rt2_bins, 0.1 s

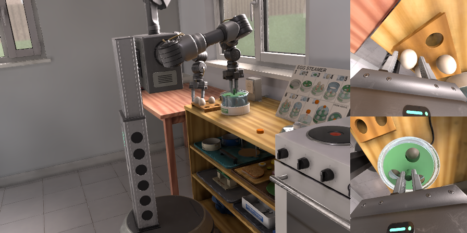R 488 28 134, 0 0 -100, 100 4 0, 16. L 351 301 42, -18 -18 -97, 72 -70 0, 55. Base. Camera -300 -1758 557, 22 94 -27, 96 -26 -9

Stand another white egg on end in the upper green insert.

0 128 128 128 128 128 128 225 128 128 128 128 128 128 162 128 128 128
